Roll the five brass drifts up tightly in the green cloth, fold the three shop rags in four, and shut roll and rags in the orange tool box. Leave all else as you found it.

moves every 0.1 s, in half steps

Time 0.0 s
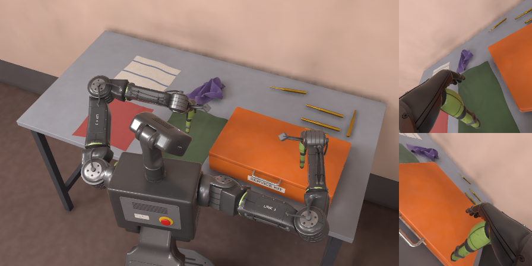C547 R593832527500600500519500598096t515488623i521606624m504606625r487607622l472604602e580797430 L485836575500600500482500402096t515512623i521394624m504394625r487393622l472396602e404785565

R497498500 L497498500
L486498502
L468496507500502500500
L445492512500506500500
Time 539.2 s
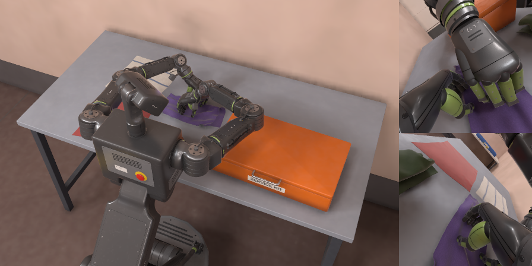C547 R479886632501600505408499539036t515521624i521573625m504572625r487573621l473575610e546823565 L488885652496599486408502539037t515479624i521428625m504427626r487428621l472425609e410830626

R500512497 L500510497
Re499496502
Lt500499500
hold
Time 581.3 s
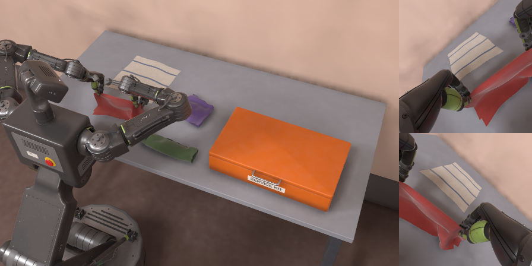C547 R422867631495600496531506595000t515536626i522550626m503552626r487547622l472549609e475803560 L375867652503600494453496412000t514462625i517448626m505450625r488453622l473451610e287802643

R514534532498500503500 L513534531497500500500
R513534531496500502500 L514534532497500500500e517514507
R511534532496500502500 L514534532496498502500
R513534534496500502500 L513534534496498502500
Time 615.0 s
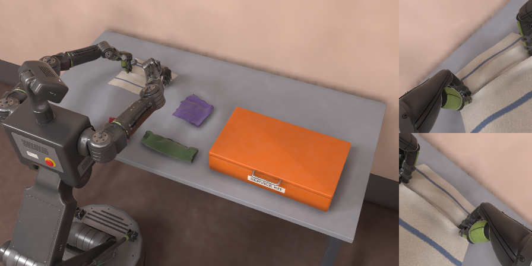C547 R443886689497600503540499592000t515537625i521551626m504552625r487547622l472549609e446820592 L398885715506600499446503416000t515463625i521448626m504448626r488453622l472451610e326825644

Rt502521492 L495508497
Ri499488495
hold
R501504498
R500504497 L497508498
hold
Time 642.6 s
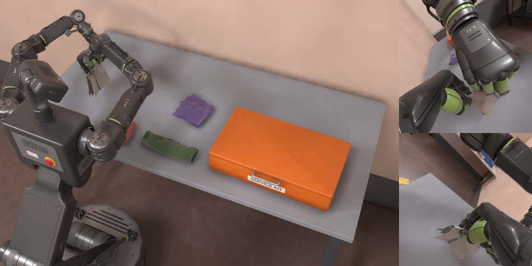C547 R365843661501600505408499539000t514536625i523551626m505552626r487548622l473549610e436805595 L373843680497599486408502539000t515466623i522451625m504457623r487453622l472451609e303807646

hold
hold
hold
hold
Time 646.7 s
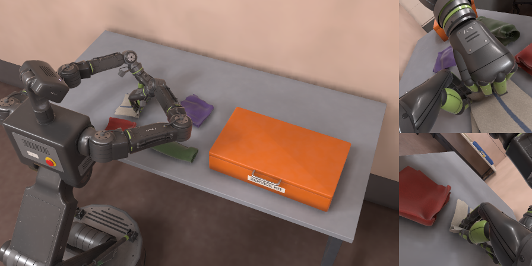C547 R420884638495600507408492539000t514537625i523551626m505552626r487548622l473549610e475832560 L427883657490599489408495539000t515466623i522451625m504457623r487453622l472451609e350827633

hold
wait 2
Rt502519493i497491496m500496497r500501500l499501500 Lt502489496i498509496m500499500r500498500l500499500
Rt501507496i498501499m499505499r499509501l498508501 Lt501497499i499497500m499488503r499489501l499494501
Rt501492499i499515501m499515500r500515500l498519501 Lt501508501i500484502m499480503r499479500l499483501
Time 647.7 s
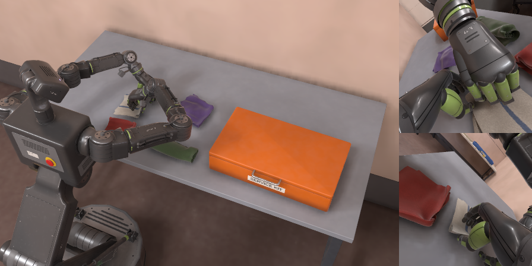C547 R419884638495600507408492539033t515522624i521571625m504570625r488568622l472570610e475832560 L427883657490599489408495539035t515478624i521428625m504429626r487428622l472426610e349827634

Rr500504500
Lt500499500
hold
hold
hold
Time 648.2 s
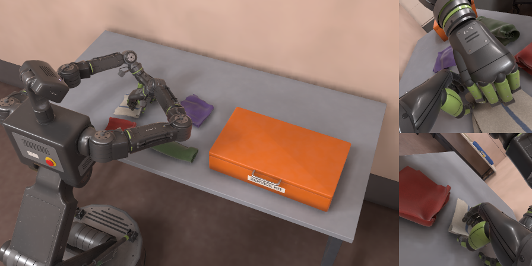C547 R419884638495600507408492539034t515522624i521572625m504571625r487572622l472574609e475832560 L427883657490599489408495539036t515478624i521427626m504428625r487427621l473425609e349827634

R498480499 L496478499
R497460498500500497500e502474504 L496458499500500497500e496474509
R497444498499502494500 L496444499498498496500
R499438494498506496500 L492438501499494494500
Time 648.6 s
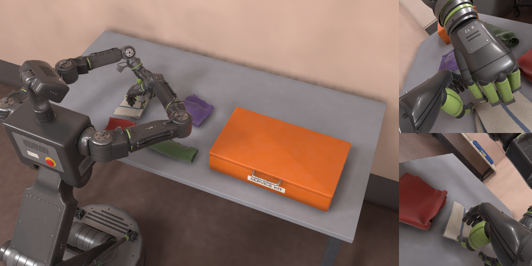C547 R419875638497600507409494540034t515522624i521572625m504571625r487572622l472574609e475827561 L427875658492599488407497538036t515478624i521427626m504428625r487427621l473425609e347822635

R513442485499514502500 L478444507499488494500
R527448475501522506500 L460454511501482496500
R544454465500526507500 L442460516502480497500
R557458457500526507500 L429462518501478498500e407470532
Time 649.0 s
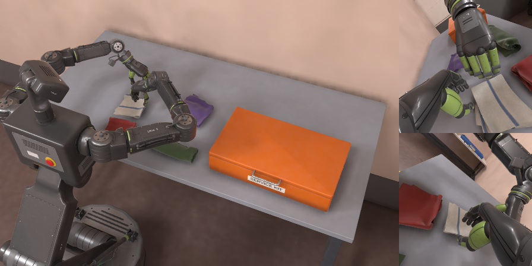C547 R427865632494600508417491555034t515522624i521572625m504571625r487572622l472574609e480823552 L418865661497599489403500525036t515478624i521427626m504428625r487427621l473425609e332817643

R563464452500526507500e527484416 L423468519500478497500e402474524
R566470448500526507500e522484413 L424472518501478496500e407480518
R566474448501526508500 L434474514502478497500e420478510
R562480451503528507500 L443480509501478498500e432478503
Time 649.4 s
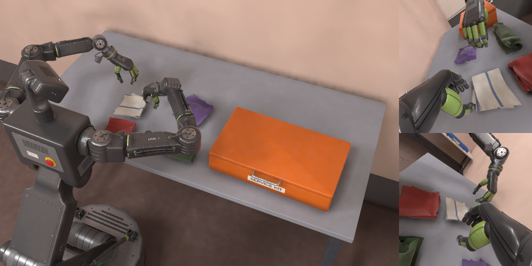C547 R441858621490599511430485570034t515522624i521572625m504571625r487572622l472574609e485820532 L404860664501599490400502509036t515478624i521427626m504428625r487427621l473425609e311811647

R557482450504528505500 L451480500500476500500
R556482449507528505500 L455482495500474500500
R555484446509530504500 L456484489500474500500
R555486443509530504500 L455484483502474501500
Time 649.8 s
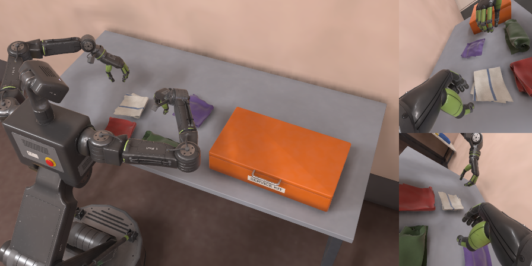C547 R454855610490598519448479583034t515522624i521572625m504571625r487572622l472574609e485819512 L394856663503600490401502489036t515478624i521427626m504428625r487427621l473425609e298806646

R555486443508530503500 L456486479502474501500
R553488442508530503500 L457486477500476500500
R551490441508530503500 L458488473500476500500
R550490440507530505500 L457488470500474500500e459468481
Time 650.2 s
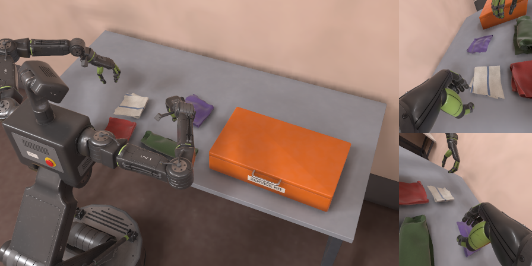C547 R465853599492596526466473590034t515522624i521572625m504571625r487572622l472574609e479816492 L387854658504600492404502473036t515478624i521427626m504428625r487427621l473425609e287800643

R544492441508530506500 L461488468500474500500
R541494441509532504500 L464490467500474500500
R536496442509532501500e450492425 L466490469500472500500
R529498442509530501500e446498430 L467490470499472502500
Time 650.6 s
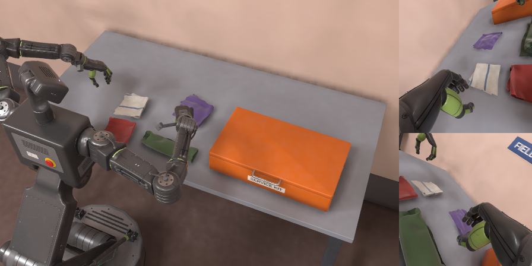C547 R475852585497594535491465593034t515522624i521572625m504571625r487572622l472574609e469814475 L378852651506600494412503452036t515478624i521427626m504428625r487427621l473425609e279794639

R524498438513530499500 L470492469500470503500
R520498436516532499500 L471494468500468503500
R516500433514532498500 L470492466499468502500
R513500433515532496500 L470492466499468502500
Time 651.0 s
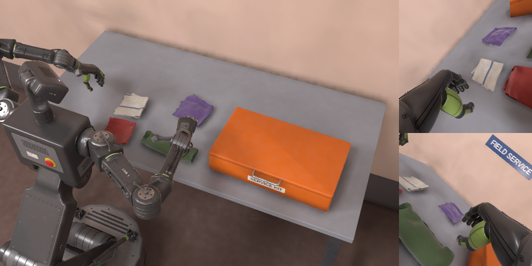C547 R480852571508589544513455589034t515522624i521572625m504571625r487572622l472574609e454812460 L372850643507600495426501433036t515478624i521427626m504428625r487427621l473425609e275791636

R508502433515532496500 L473494466500468503500e501476491
R506502433514530498500 L475494466500468503500e510472492
R504502439514528498500 L480494469500472500500
R501502450511524498500 L484496474500476500500
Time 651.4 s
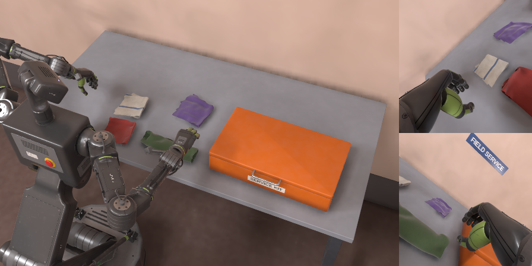C547 R482853557521584551530445578034t515522624i521572625m504571625r487572622l472574609e435812449 L367849636507600497443502418036t515478624i521427626m504428625r487427621l473425609e276786634

R498502462508518499500 L488500479499482502500
R498502474506512499500 L492500487499488502500
R499502487 L496500495499494502500
hold
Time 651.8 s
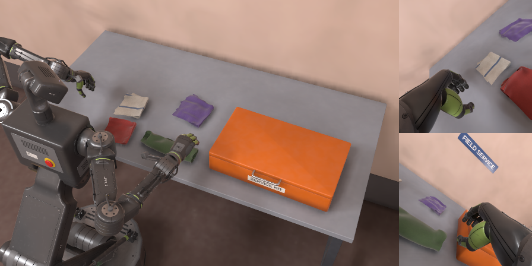C547 R482853552525581552536442573034t515522624i521572625m504571625r487572622l472574609e425815446 L366849633507600497450501414036t515478624i521427626m504428625r487427621l473425609e278784634

hold
L500498503500500500500
hold
R500498503 L499500502
hold
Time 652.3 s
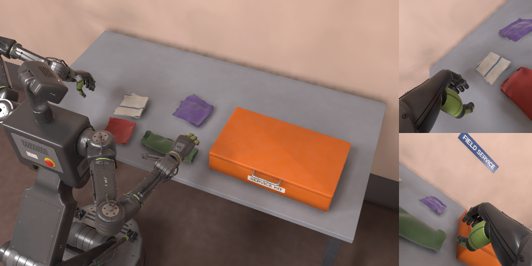C547 R482853552525582552536442574034t515522624i521572625m504571625r487572622l472574609e425815446 L366849633506600497450501414036t515478624i521427626m504428625r487427621l473425609e278784634

R499500504
R499500504
hold
hold
B500498500
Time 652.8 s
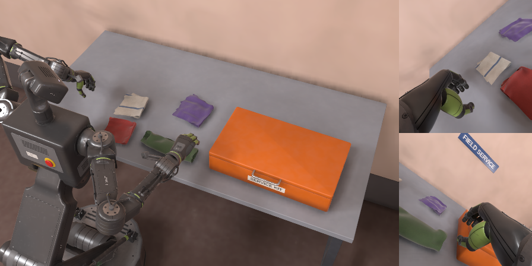C547 R482853552525582552535442574034t515522624i521572625m504571625r487572622l472574609e426814446 L366849633506600497450501414036t515478624i521427626m504428625r487427621l473425609e278784634

B499491500
B497481501
B496471501
B495462501
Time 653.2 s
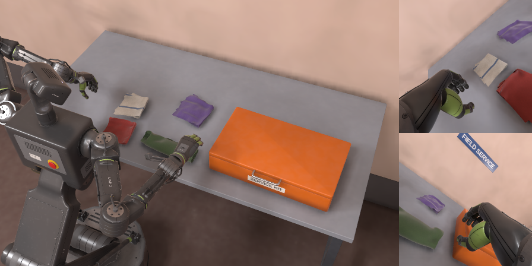C547 R487853549525582552535442574034t515522624i521572625m504571625r487572622l472574609e432814442 L371849630507600497450501414036t515478624i521427626m504428625r487427621l473425609e284784630

B494454501
B493448501
B492443501
B491440501
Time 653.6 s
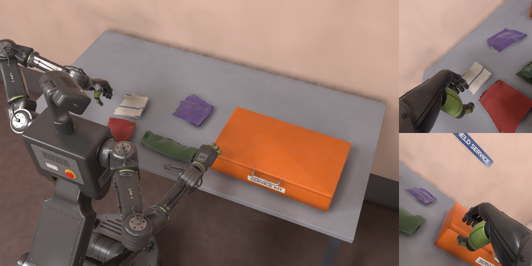C547 R507853538525582552535442574034t515522624i521572625m504571625r487572622l472574609e451814431 L390849618507600497450501413036t515478624i521427626m504428625r487427621l473425609e303784618

B491439501
B492439501
B492440501
B492444501
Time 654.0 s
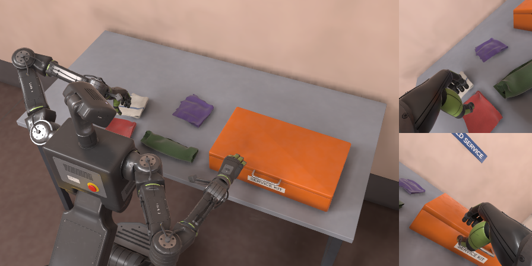C547 R530853524524582552535442574034t515522624i521572625m504571625r487572622l472574609e474814417 L413849604506600497450501413036t515478624i521427626m504428625r487427621l473425609e325784604

B493450501
B494456501
B495463501
B496473501
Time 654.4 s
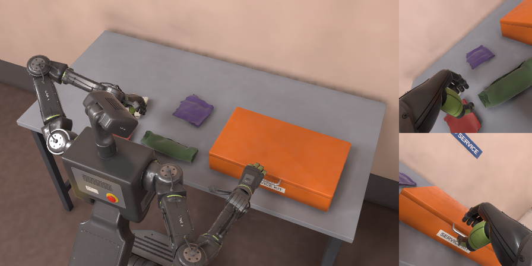C547 R547853514524582552535442574034t515522624i521572625m504571625r487572622l472574609e491813407 L430849593506600498451501413036t515478624i521427626m504428625r487427621l473425609e341784593

B498483501
B499492500
hold
hold
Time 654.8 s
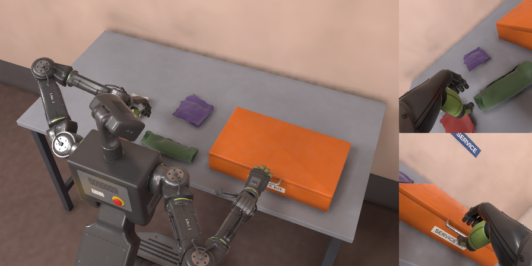C547 R551853511524582552535442574034t515522624i521572625m504571625r487572622l472574609e495813405 L434849591506600498451501413036t515478624i521427626m504428625r487427621l473425609e345784591

hold
hold
R505504503t500504500i500496500m500496500r500496500l500496500
R505508506t500505500i500498500m500499500
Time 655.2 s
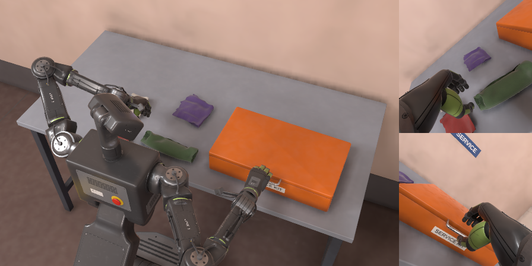C547 R551853512524582552535442574033t515523624i521571625m504571625r488571622l472573609e496814405 L434849591506600497451501413036t515478624i521427626m504428625r487427621l473425609e346784591

R508510510t500503500i500496500m500497500 L498500503
R509514511t500505499
R511516512t500499500i501500500m501500500
R511516512t500506499i500497500m500498500
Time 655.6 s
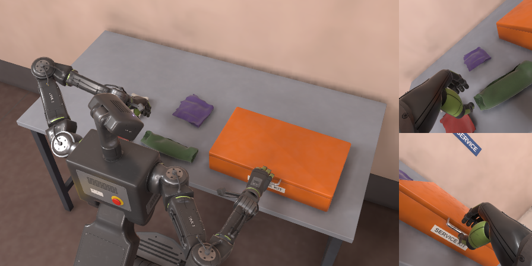C547 R553857514524582552535442574025t515528624i521568625m504568625r488568622l472570609e501810407 L433849591506600497451501413036t515478624i521427626m504428625r487427621l473425609e346784591

R508518513500498500500t500498500i500499500m500499500
R507518515
R507516515t500497501i500501500
R505518513
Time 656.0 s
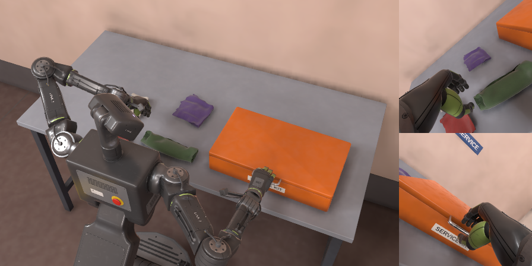C547 R555861516524582553534442574025t515526624i521567625m504567625r488568622l472570609e508806410 L433849591506600497451501413036t515478624i521427626m504428625r487427621l473425609e346784591

R505518513
R504518512
R504516512
R502512511
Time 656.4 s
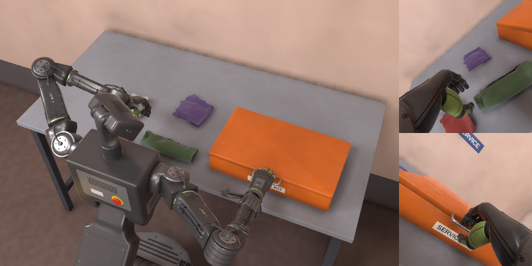C547 R556864519524582552534442574026t515526625i521567625m504567625r488568622l472570609e515804414 L434849591506600497451501413036t515478624i521427626m504428625r487427621l473425609e346784591

R501508508
R501506506
hold
hold
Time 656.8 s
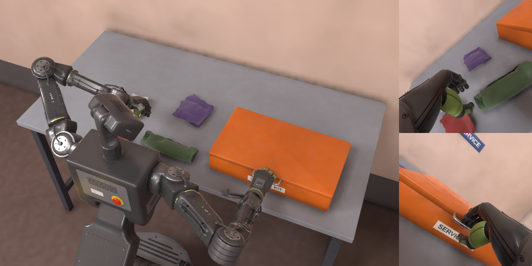C547 R556866520524582552534442574026t515526625i521567625m504567625r488568622l472570609e517803416 L434849591506600497451501413036t515478624i521427626m504428625r487427621l473425609e346784591

hold
R499498504t500506500i500495500m500495500r500495500l500495500
R499496504
Rt500506500i500495500m500495500r500495500l500495500
Rt500505500i500495500m500495500r500495500l500495500
